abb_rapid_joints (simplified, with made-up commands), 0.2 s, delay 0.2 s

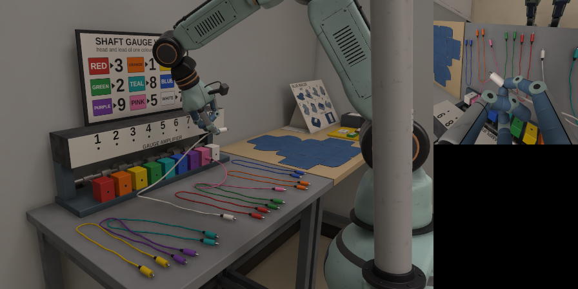R joints -20 17 96 -25 81 -40, 406 45 1081, -18 -46 -87, 31 81 -50, 15, tips 0 29 102, 9 0 142, -9 0 142. Torso joints 272. Base. Camera -174 737 1295, 62 -74 -27, -77 -64 1
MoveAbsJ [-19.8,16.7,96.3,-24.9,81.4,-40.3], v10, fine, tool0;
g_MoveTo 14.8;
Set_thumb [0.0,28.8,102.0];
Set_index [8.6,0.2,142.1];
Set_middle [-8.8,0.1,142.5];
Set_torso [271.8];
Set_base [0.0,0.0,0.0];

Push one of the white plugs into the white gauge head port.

MoveAbsJ [-11.6,8.7,104.4,-34.6,67.1,-72.6], v300, fine, tool0;
g_MoveTo 0.0;
Set_thumb [0.0,28.7,102.1];
Set_index [-5.0,-0.7,134.9];
Set_middle [4.5,-0.7,135.2];
